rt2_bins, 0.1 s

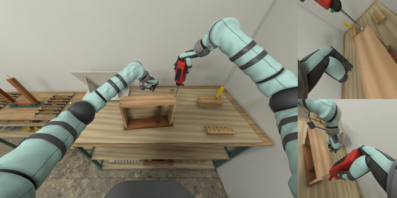R 542 -159 439, -3 5 -100, 76 65 1, 37, tips 13 14 104, 17 64 105, 3 63 106. L 598 -26 283, 16 3 -99, -46 89 -5, 0, tips 18 -37 68, 15 -40 105, 5 -37 63. Base. Head 0 42. Camera 87 -1 684, 73 0 -68, 0 -100 0

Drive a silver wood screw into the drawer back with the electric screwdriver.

0 128 128 127 128 128 128 187 128 128 128 128 128 128 128 128 128 128 128 128 128 128 128 255 128 128 128 128 128 128 128 128 128 128 128 128 128 128
